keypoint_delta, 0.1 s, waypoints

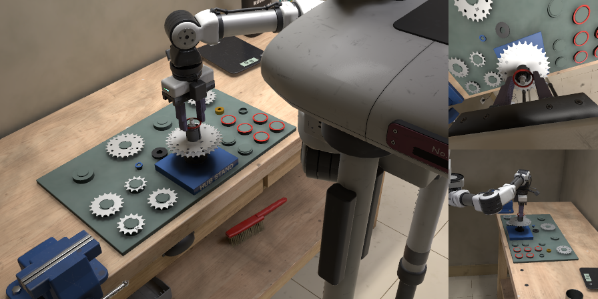R -112 688 990, -1 100 -1, 76 1 65, 41. Base. Camera 840, -3 62 79, 100 6 0

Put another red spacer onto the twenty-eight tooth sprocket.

R501502500512500510485500486 B500500500
